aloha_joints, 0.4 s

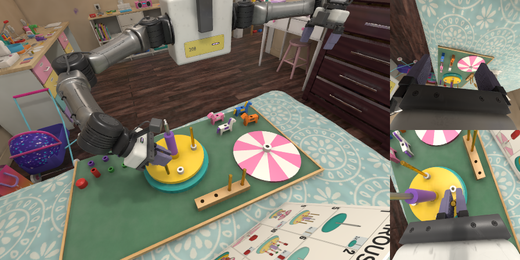R joints 85 58 -92 76 129 -67 108, 600 -350 162, 12 66 -74, 98 -17 0, 9. L joints 87 70 -66 118 108 -98 -36, 419 321 290, 1 -24 -97, 100 4 0, 94. Torso joints 170. Base. Camera 926 -345 542, -70 20 -68, 36 93 -9
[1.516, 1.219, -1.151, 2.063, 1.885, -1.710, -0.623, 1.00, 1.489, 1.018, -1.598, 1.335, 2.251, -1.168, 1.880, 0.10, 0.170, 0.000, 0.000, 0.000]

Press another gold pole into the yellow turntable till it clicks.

[1.516, 1.219, -1.151, 2.063, 1.885, -1.710, -0.623, 1.00, 1.484, 1.005, -1.600, 1.420, 2.217, -1.107, 1.964, 0.00, 0.170, 0.000, 0.000, 0.000]
